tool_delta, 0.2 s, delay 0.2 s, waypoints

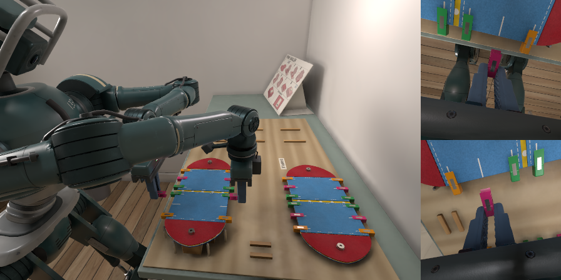R 55 406 472, 0 100 0, 14 0 99, 11. L -178 407 505, 0 100 0, -15 0 -99, 11. Base. Camera 494, -3 45 89, 100 7 0

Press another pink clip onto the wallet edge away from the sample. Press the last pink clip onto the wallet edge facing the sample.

R507499534500500498489 L509500534500500500489
